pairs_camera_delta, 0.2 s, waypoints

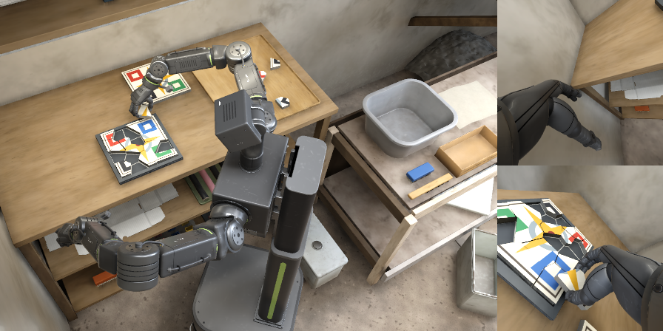R -404 -205 1894, -5 59 81, -81 45 -38, 39, tips 13 12 104, 20 64 105, 6 64 105, -8 36 47, -18 35 43. L -526 232 1510, -6 59 81, 91 37 -21, 79, tips 13 7 104, 20 -85 106, 5 -85 105, -8 -34 55, -18 -33 50. Base. Camera 1492, 6 -59 -80

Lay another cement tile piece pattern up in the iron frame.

R: position x=-28 y=+38 z=-24 rotation rx=+0.7 ry=-12.0 rz=-15.6 grip=-15 thumb thumb_x=+1 thumb_y=+16 thumb_z=-3 index index_x=-1 index_y=-7 index_z=-1 middle middle_x=+0 middle_y=-9 middle_z=-2 ring ring_x=+0 ring_y=+0 ring_z=+0 little little_x=+0 little_y=+0 little_z=+0 | L: position x=+0 y=+0 z=+0 grip=-1 thumb thumb_x=+0 thumb_y=+1 thumb_z=+0 index index_x=+0 index_y=+1 index_z=+0 middle middle_x=+0 middle_y=+0 middle_z=+0 ring ring_x=+0 ring_y=+0 ring_z=+0 little little_x=-1 little_y=+0 little_z=-1 | base forward=+0 left=+0 turn_left=+0.0
